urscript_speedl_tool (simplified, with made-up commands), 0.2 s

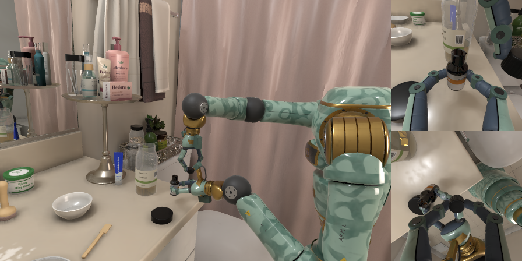R 3 263 604, 0 100 0, 88 0 47, 13, tips 0 -12 96, 0 12 96. L -31 306 575, -83 26 50, 51 0 86, 18, tips 0 15 96, 0 -14 96. Camera 359, 2 25 97, 100 -7 0

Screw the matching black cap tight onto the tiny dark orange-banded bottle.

right: speedl(in_tool([-0.009, 0.024, -0.035, 0.00, 0.00, 0.00]), a=5)
right: rq_move(255)
right: set_thumb([0.000, 0.000, 0.000])
right: set_index([0.000, 0.000, 0.000])
left: speedl(in_tool([-0.049, 0.154, -0.078, -0.03, -0.01, 0.00]), a=5)
left: rq_move(245)
left: set_thumb([0.000, 0.000, 0.000])
left: set_index([0.000, 0.000, 0.000])
